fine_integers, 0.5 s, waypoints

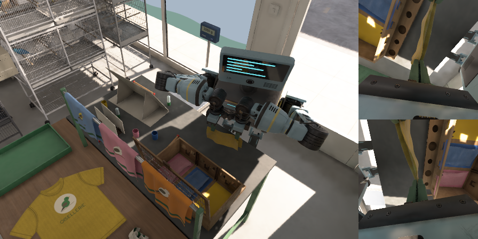R 370 -86 239, 2 1 -100, 100 3 2, 2. L 364 44 240, 0 0 -100, -100 -4 0, 2. Base. Camera 1262 180 1242, -62 -33 -72, -47 88 0
37029,-8629,23884,21807,22443,353,210,36405,4372,24020,22648,-21755,24,222,0,0,0

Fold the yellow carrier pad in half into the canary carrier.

42185,-6874,23893,19254,23804,1429,0,39400,5950,24025,24511,-19640,22,0,2,1,0
